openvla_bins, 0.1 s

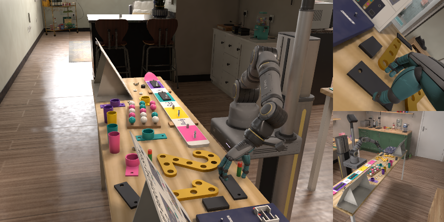R 206 197 1006, -4 93 36, -97 5 -23, 47, tips 13 10 105, 18 69 106, 3 69 106. Base. Camera 589, 2 -93 -36

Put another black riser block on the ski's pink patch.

128 133 130 128 128 128 147 128 128 128 128 128 128 128 128 128 128 128 128
